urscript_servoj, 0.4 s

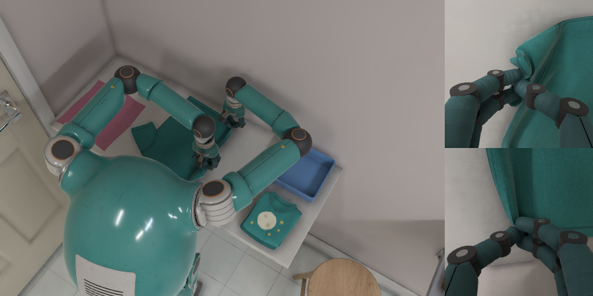R joints 94 58 -70 98 86 -84 -10, 522 -155 833, 1 3 -100, 33 94 3, 0, tips 0 -5 143, 12 5 144, -12 3 144. L joints 115 18 -79 105 91 -84 19, 310 -122 867, -1 -1 -100, 5 100 -1, 0, tips 0 3 142, 12 -4 144, -12 -5 144. Torso joints 414. Base. Camera -416 -403 2280, 49 15 -86, 30 -95 1
servoj([1.6430, 1.0037, -1.2249, 1.7046, 1.4984, -1.4680, -0.1720]) # right
rq_move(255) # right
set_thumb([0.000, -0.005, 0.143]) # right
set_index([0.012, 0.005, 0.144]) # right
set_middle([-0.012, 0.003, 0.144]) # right
servoj([2.0077, 0.3110, -1.3834, 1.8302, 1.5808, -1.4608, 0.3229]) # left
rq_move(255) # left
set_thumb([0.000, 0.003, 0.142]) # left
set_index([0.012, -0.004, 0.144]) # left
set_middle([-0.012, -0.005, 0.144]) # left
set_torso([0.414])
set_base([0.000, 0.000, 0.0000])

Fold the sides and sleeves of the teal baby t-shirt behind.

servoj([1.6619, 0.9818, -1.2213, 1.6882, 1.5067, -1.4884, -0.1646]) # right
set_thumb([0.000, 0.019, 0.126]) # right
set_index([0.012, -0.014, 0.134]) # right
set_middle([-0.012, -0.017, 0.133]) # right
servoj([2.0129, 0.3924, -1.3511, 1.8916, 1.6128, -1.4866, 0.1942]) # left
set_thumb([0.000, -0.019, 0.127]) # left
set_index([0.012, 0.015, 0.133]) # left
set_middle([-0.012, 0.015, 0.133]) # left
